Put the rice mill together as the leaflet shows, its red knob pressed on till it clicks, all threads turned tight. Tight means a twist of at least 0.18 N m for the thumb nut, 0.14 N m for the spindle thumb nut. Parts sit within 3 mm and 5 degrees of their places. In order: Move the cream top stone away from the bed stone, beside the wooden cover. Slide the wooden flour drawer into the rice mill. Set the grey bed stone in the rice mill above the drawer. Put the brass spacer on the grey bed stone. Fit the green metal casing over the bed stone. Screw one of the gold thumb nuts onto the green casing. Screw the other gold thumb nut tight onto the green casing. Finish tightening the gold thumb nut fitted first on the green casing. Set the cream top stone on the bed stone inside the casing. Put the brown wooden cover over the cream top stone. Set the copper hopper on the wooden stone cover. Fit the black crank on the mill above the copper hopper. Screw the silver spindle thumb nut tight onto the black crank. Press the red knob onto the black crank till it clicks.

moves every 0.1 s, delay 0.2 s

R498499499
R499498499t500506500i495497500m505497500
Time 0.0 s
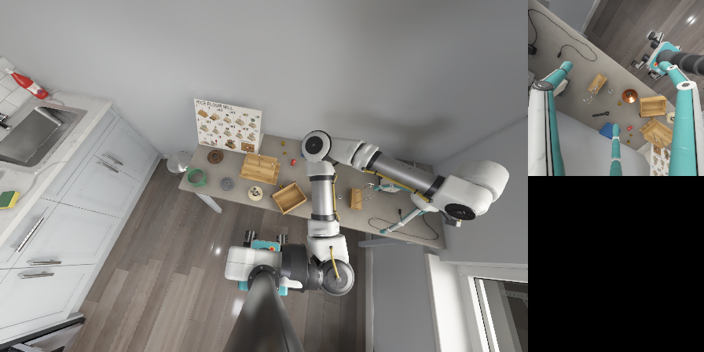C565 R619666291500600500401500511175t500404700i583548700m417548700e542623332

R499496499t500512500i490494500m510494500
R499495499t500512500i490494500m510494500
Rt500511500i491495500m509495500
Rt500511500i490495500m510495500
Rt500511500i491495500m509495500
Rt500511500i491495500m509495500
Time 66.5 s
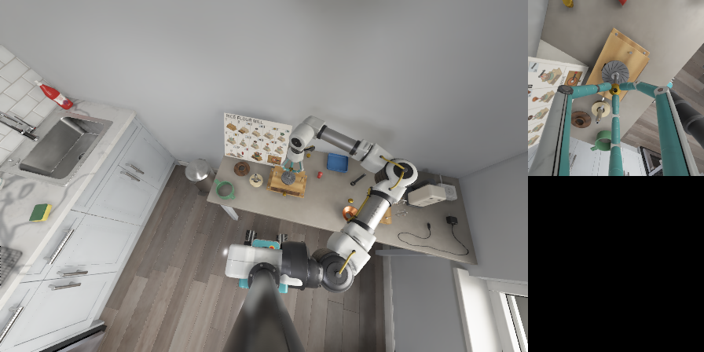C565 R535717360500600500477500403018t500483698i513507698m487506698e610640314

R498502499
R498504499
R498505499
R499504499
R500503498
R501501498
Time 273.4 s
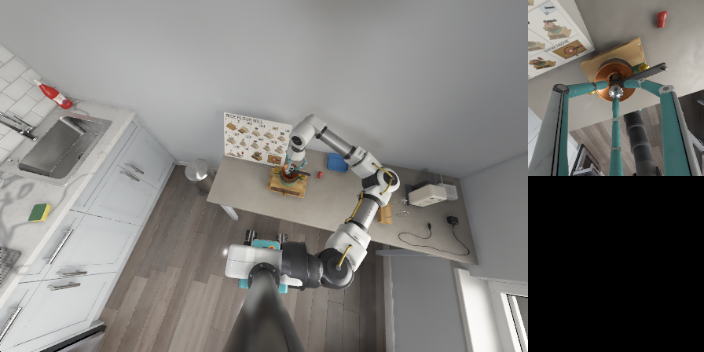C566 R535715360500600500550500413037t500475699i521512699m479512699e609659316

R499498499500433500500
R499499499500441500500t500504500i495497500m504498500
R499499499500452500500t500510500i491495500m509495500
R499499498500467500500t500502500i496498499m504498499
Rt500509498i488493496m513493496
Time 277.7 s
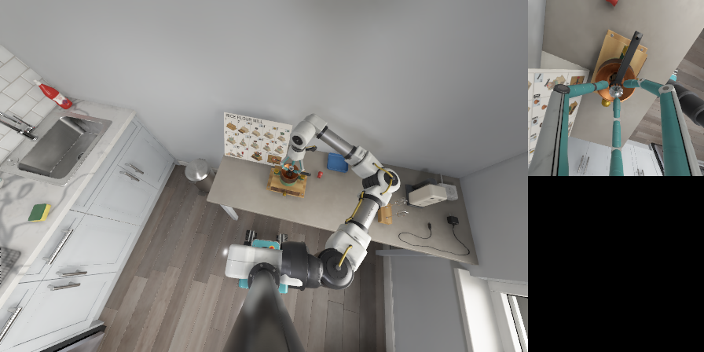C566 R535712360500600500464500407036t500476699i522512699m479513699e609657315

R563494514500503500500
R572507517500504500500
R576517518501504500500
R575525518501504499500
R573531517501504499500
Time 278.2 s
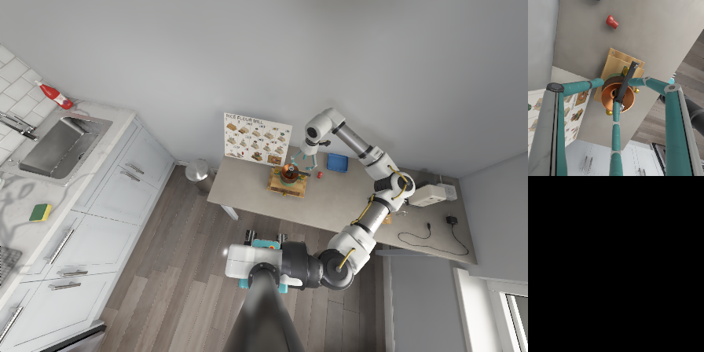C565 R555710366499600500461499408055t500466699i529517699m471517699e620654305

R569537516500504499500
R563542515
R552549512500503499500
R536555508
R520559504
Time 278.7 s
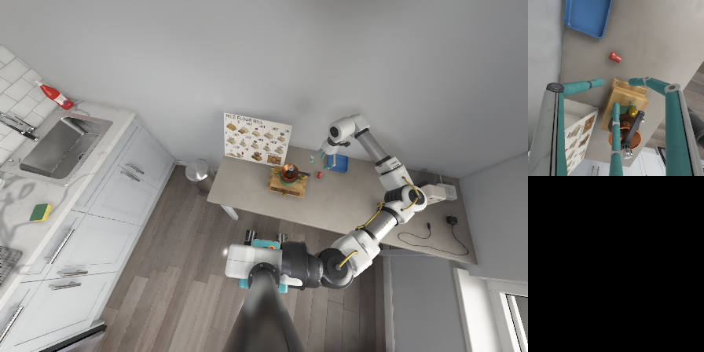C565 R580721372499600499457499410055t500466699i529517699m471517699e626658297

R509560501
R503555499501500500500
R500545499
R499532499
R498518499
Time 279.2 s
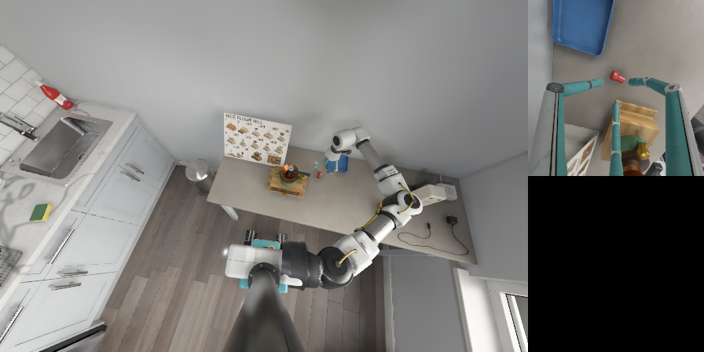C565 R589744374500600499455499410055t500466699i529517699m471517699e627666294

hold
R498502499
hold
hold
hold
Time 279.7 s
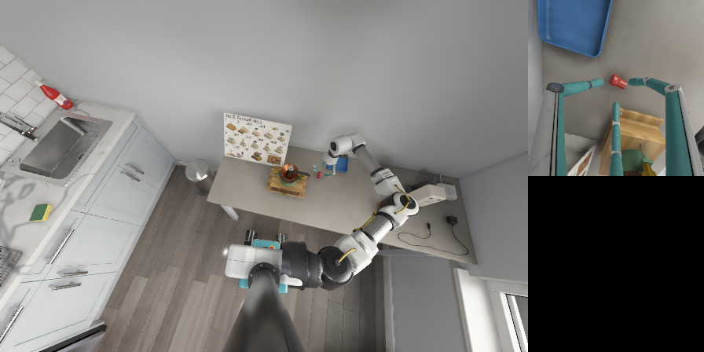C565 R589752374500600500456500410055t500466699i529517699m471517699e626669294

R500507499
R500515500
R501525500
R500529500
R500528500
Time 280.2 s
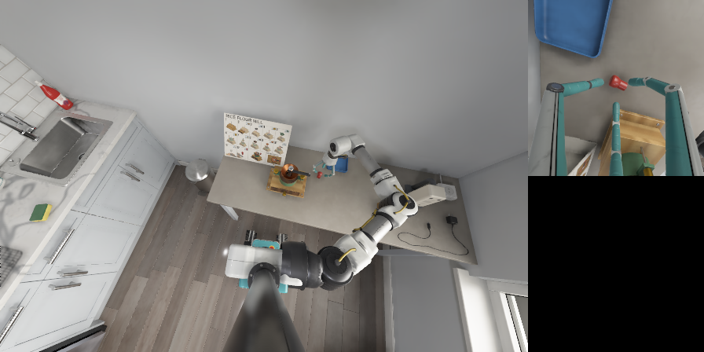C565 R590756374500600500456500410055t500466699i529517699m471517699e626671294

R499523499
R499515499
hold
hold
Rt500502500i498499500m502499500
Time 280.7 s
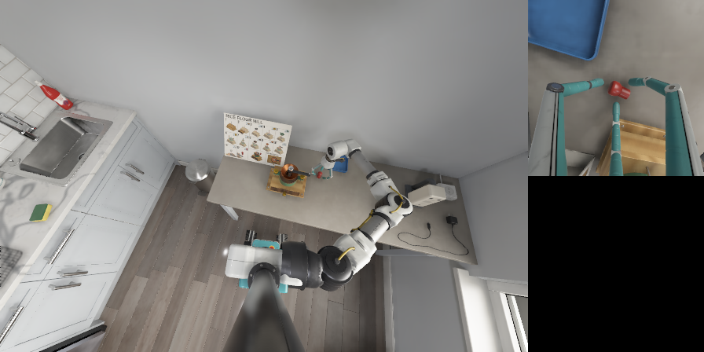C565 R590765375500600500456500410055t500466699i529517699m471517699e625674295

Rt500507500i493496500m507496500
Rt500511500i490494500m510494500
Rt500511500i490494500m510494500
Rt500511500i491494500m509494500
Rt500501500i498499500m502499500
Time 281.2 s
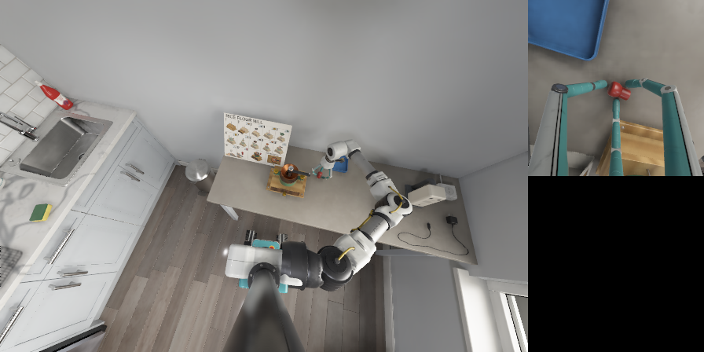C565 R590765375500600500456500410037t500475699i521513699m479513699e625674295

Rt500506498i491495497m509495497
Rt500512496i484491494m516491494
Rt500516495i480489492m520489492
Rt500514496
R499497499
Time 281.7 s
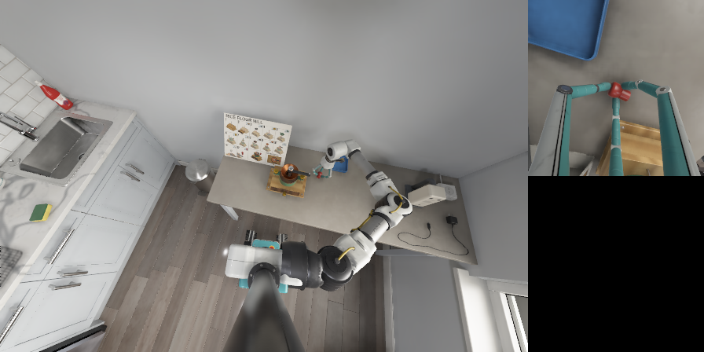C565 R590765375500600500456500410023t500483698i515509698m485509699e625674295

R499490499
R499482499
R499471499
R499464499
R499463499
R499467499
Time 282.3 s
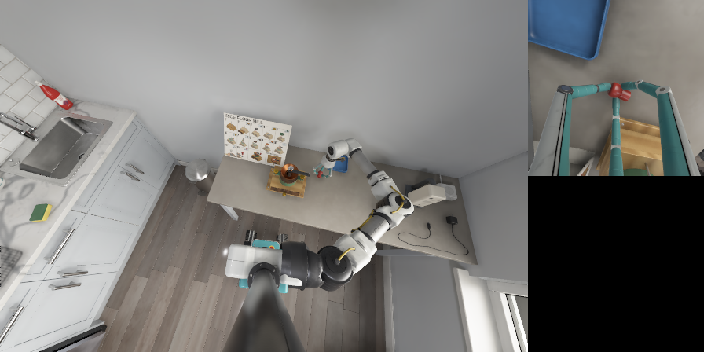C565 R590760374500600500456500410022t500483698i515509698m485509698e626672294

R498477499
hold
hold
R499497499
hold
